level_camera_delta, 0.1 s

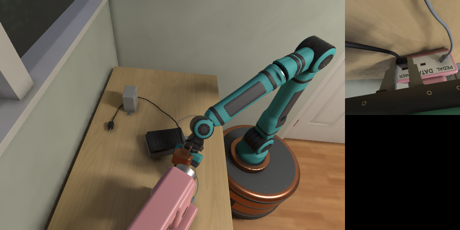R 71 826 397, -38 70 -60, 85 0 -53, 21. Base. Camera 879, 4 75 66, 100 -6 0

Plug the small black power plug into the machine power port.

R488502484501501499480 B500500500
